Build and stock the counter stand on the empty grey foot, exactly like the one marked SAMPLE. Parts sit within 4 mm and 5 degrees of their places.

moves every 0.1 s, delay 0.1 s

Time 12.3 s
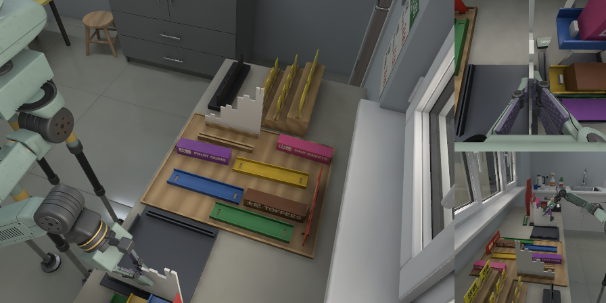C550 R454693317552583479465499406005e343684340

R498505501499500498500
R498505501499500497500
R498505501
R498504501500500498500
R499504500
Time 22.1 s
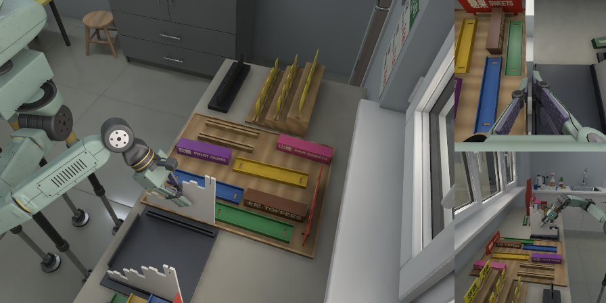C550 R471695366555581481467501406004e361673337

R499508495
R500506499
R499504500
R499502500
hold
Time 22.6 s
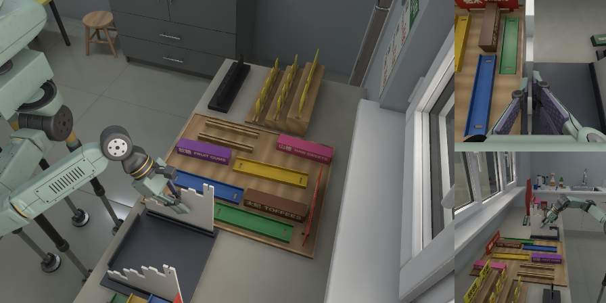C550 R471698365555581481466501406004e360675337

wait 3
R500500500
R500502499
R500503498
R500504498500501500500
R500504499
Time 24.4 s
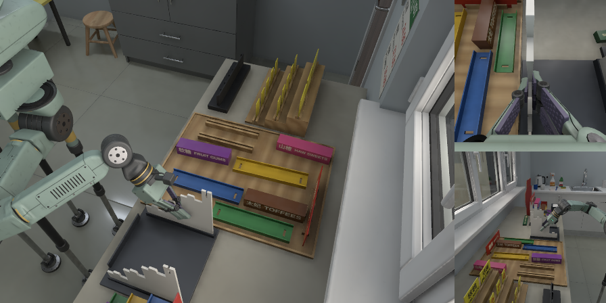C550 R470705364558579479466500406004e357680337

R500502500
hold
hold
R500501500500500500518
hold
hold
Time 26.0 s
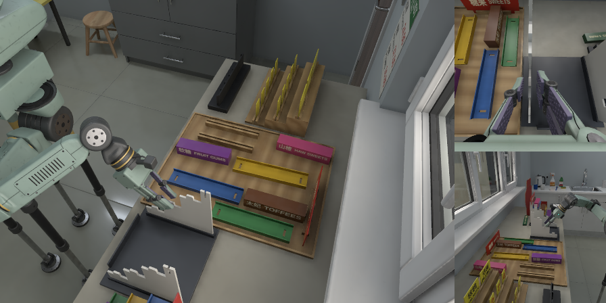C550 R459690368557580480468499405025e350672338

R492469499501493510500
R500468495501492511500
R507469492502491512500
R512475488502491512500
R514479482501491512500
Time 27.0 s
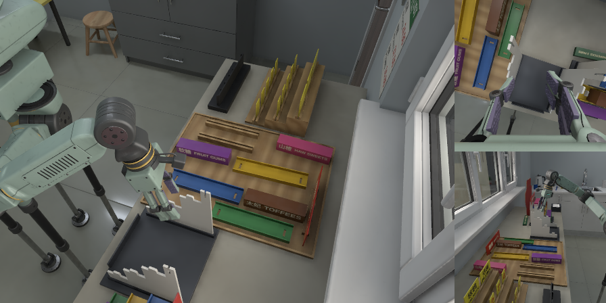C550 R471666345524597497498497400059e378651343

R530509465499495507500
R533519474499495506500
R533527483500495506500
R534534493500495506500
R535539501499496506500
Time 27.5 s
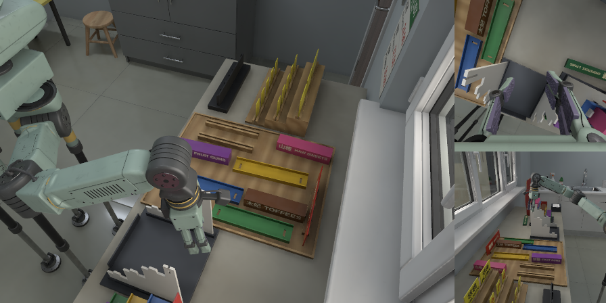C550 R488677333510599500509499400059e401652348

R535542506499496506500
R533544509499496505500
R529540510499497504500
R524533509499498503500
R517522507
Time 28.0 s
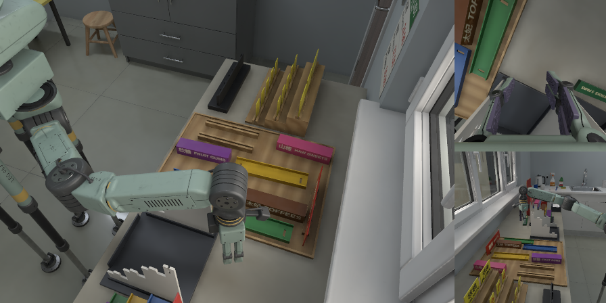C550 R505698338501600500516500401059e419660357

R511513503500499501500
R506505500
R504502499
hold
hold
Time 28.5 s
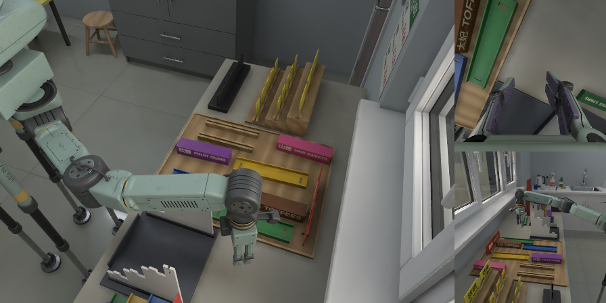C550 R508702338500600501516501401059e423662359

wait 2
B500503499
B501506497
B501510495
B501513493
B502516492
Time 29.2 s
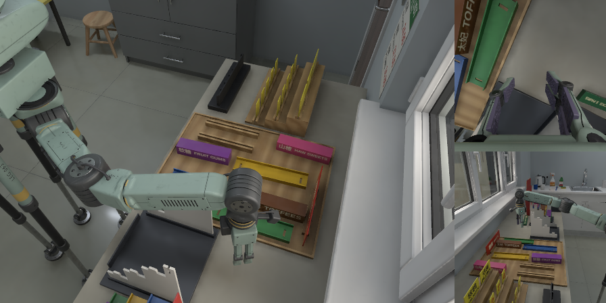C550 R508702339500600501515501401059e423662361

B502518490
B502521489
B503524487
B503527486
B503529485
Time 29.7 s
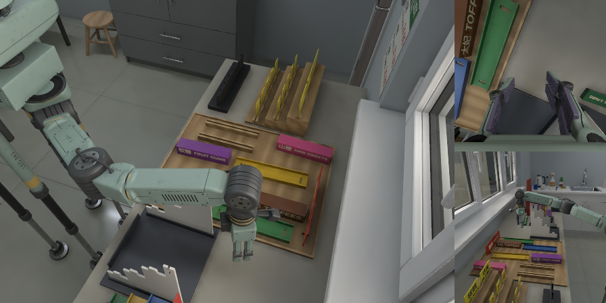C550 R508701341500600500511501401059e425662368

B504532484
B504533483
B504535481
B504537480
B505539480
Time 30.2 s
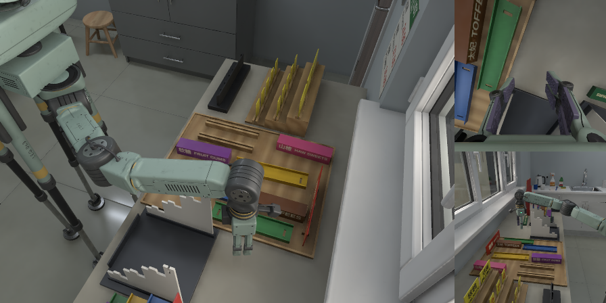C550 R509702345500600501505501400059e427662377

B505541479
B505541478
B505542478
B505544478
B506545477
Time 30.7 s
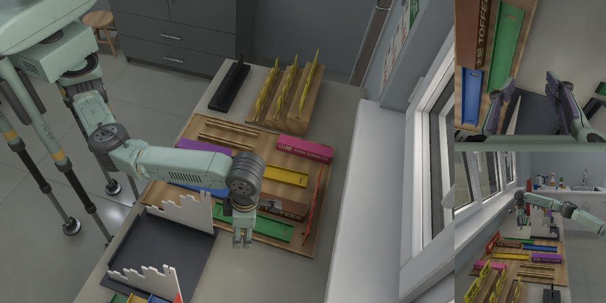C550 R510702350500600501496501400059e431662389

B506544477
B506545476
B505544477
B505544477
B505544477
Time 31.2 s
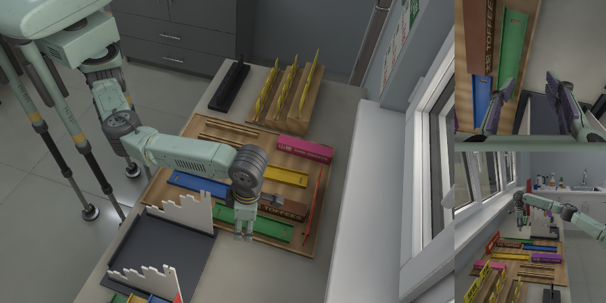C550 R512701355500600501487501401059e437662401

R500500500 B506544477
B505542478
B505540479
B505539480
B505539480
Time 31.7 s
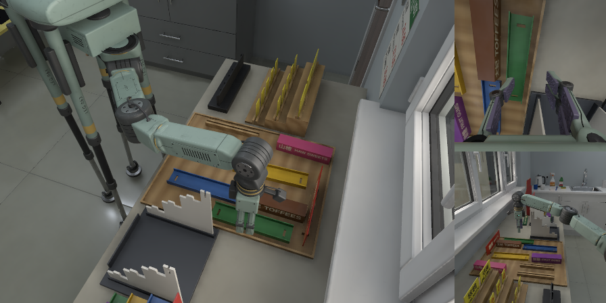C550 R514701360500600501479501402059e443662411

B504537481
B504534482
B504531483
B503529484
B503527486
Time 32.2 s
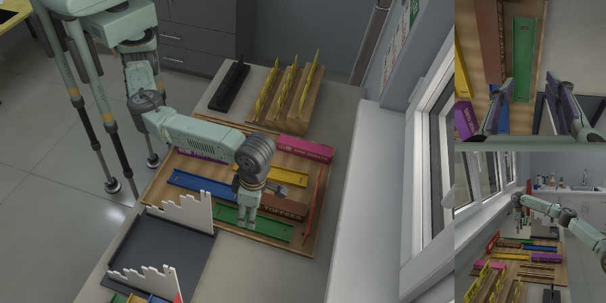C550 R515701363500600501472500404059e448662419

B503525487
B502522489
B502519490
B502516491
B502513493
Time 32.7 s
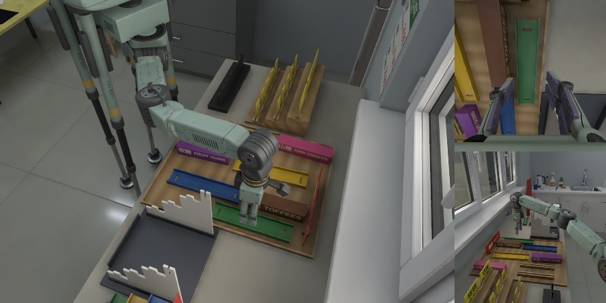C550 R517701366500600501468500405059e452662424

B501510495
B500508496
hold
hold
hold
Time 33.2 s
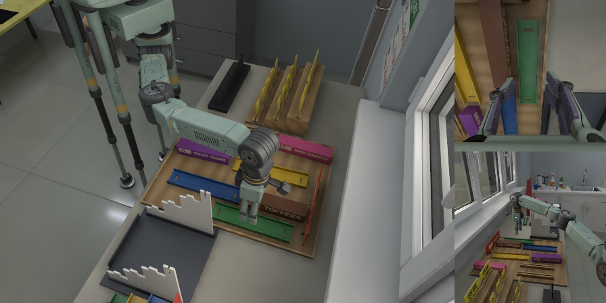C550 R517701366500600500467500406059e453662426

R500504501
R501508504
R501510503
R500510502
R500507501
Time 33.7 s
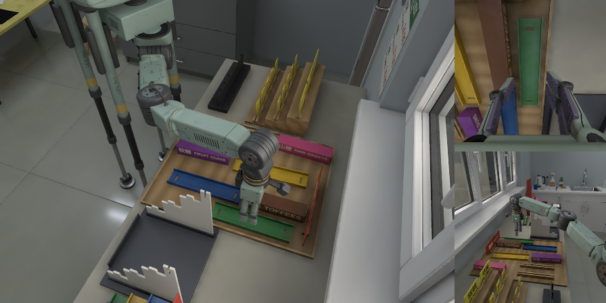C550 R517705367500600500467500406059e451664425

R500504500
hold
hold
hold
R500500501
hold
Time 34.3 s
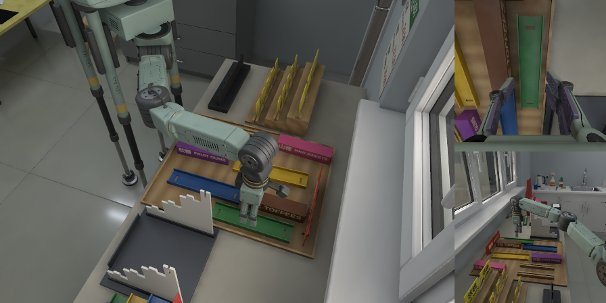C550 R517706368500600501467500406059e450664425

hold
hold
R500505500
R501512500
R500521500
R500526500
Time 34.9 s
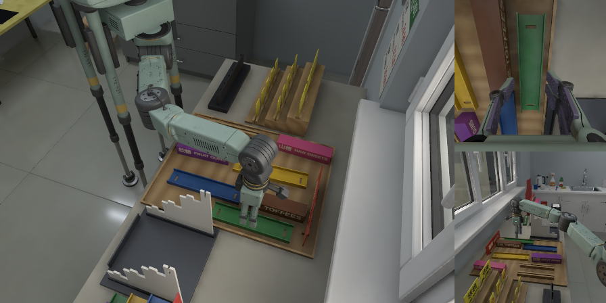C550 R518711368500600501467500406059e449667424

R500524500
R500518500
R500510501
R500504501499500500489
R500502500
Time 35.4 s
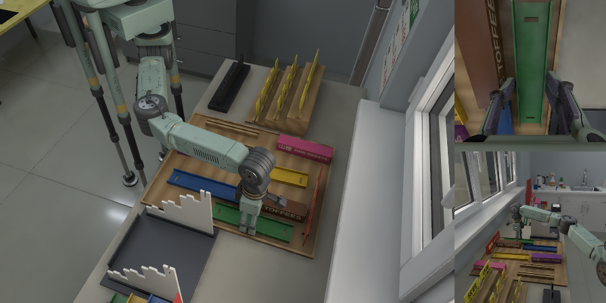C550 R517720368500600500467500406059e447671423

hold
hold
hold
hold
R500494500500500500493
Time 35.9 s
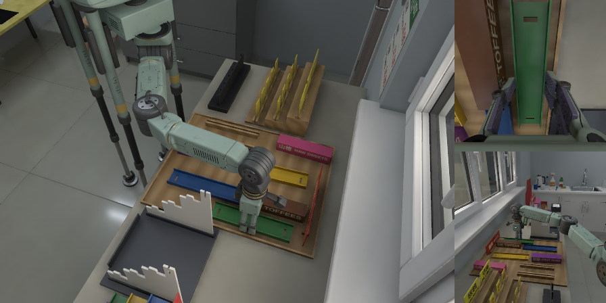C550 R517720368500600500467500406053e447671423

R500486500
R500475500
R498468501500499500504
R492465505500496500500
R483467510501493500500
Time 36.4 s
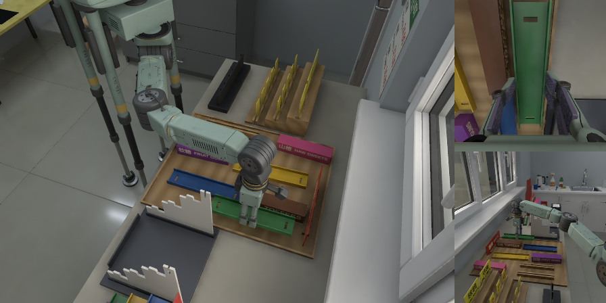C550 R516707369500600499469499405053e447664424

R473468515501490499500e466482502
R464470519501487500500e456479505
R458473521501485500500e453483506
R456476520501483500500e453488508
R454480517501482500500e454491510
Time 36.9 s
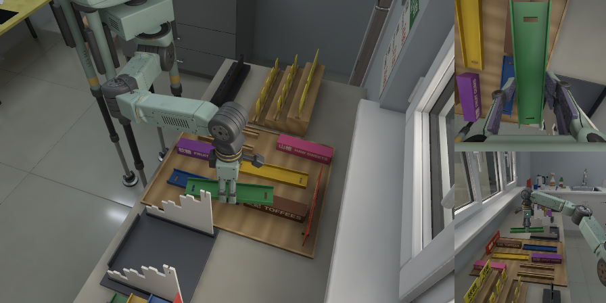C550 R496691378501600499494500400053e424655427

R454484514501482500500e457485514
R456488508501482500500e462487515
R457491503501482500500
R459494497501481500500
R461497493501482500500
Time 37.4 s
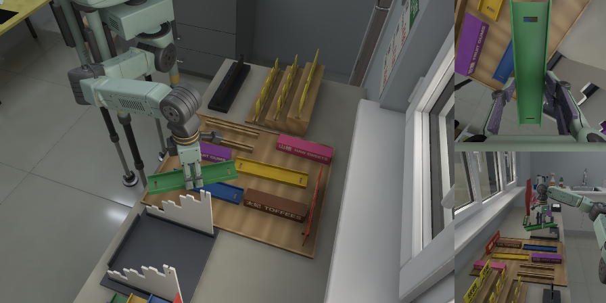C550 R473685382502600500529500404053e403652433

R462498489501482500500e481496511
R463500486500482500500e484493511
R464500484500482500500e487499508
R464501482500482500500
R464502481500481500500
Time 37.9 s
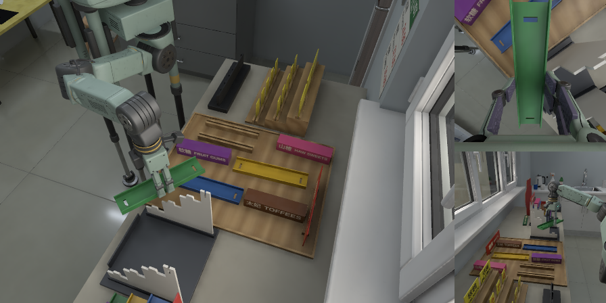C550 R452684374502600502559501420053e395652437

R467502480500481500500
R470503479500481500500
R474505478500482500500
R480508477499482500500
R487511477499482500500
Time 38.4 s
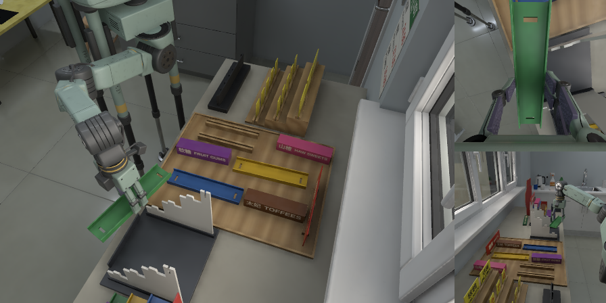C550 R437687362502600503584500445053e396655436

R496515478500483500500
R504518480500486500500
R509522482499491500500
R511524485499494500500
R508518490
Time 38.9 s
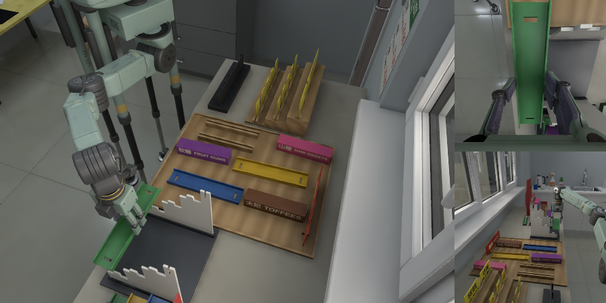C550 R439698351502600504594500465053e405660430

R505510495
R502506497
R501503498
hold
hold
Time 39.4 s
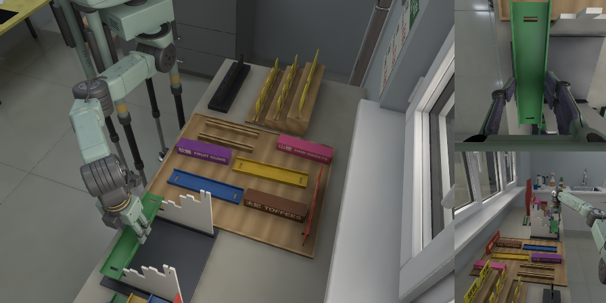C550 R440701350502600503594500466053e407662429

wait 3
R501501500
R502502499499500499500
R502503498
R501503498
R500504498
R500504499
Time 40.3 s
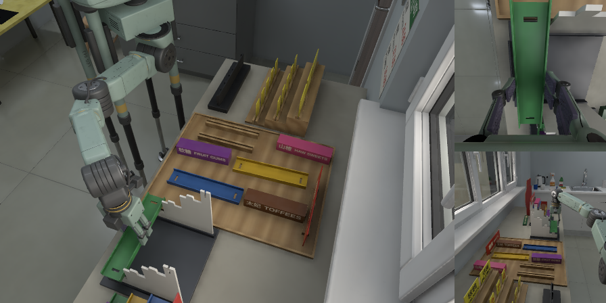C550 R441702349503600503594498466053e407663429

R500504499
R500505499
R500505499
R499505499
R499504499499500500500
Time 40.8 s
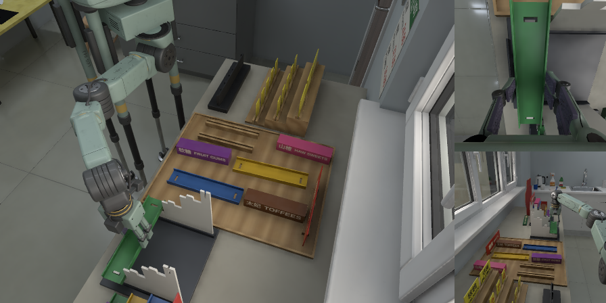C550 R441705348503600503594498466053e406664429

R500503500498500501500
R501503501498500501500
R500503501498500501500
R500503500
R500504500
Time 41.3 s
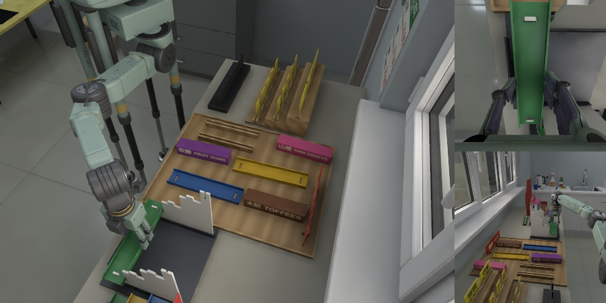C550 R440707348501600499594499466053e404665430

hold
R500502500
hold
hold
R500501500500500500511
hold
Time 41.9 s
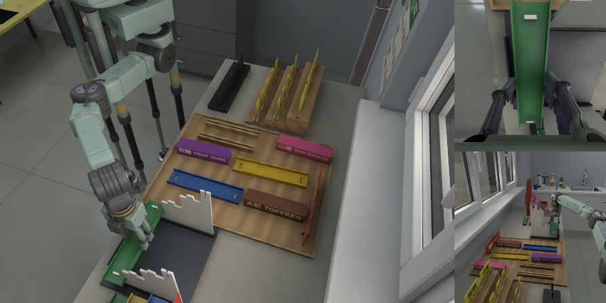C550 R441708348501600499594499466055e404665430

hold
hold
hold
hold
R500494500
R500488501
